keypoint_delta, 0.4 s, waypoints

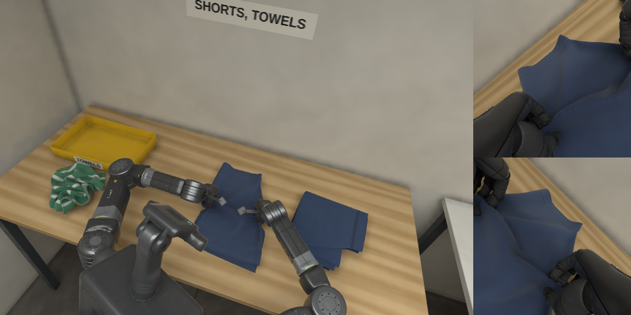R 157 992 692, -6 100 1, 1 -1 100, 0, tips 18 46 121, 22 61 125, 5 59 125, -12 55 122, -28 57 109. L -26 992 751, 4 100 -1, -37 0 -93, 1, tips 17 -44 121, 15 -61 125, 4 -58 125, -12 -56 122, -28 -56 109. Base. Camera 1010, 5 69 72, 100 -8 0

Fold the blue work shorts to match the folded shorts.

R501491501500500497500500497t502527484i498479491m500489495r500499500l500500500 L501491501499500502496500494t504472484i504523490m501510496r500502499l500501500 B500500500
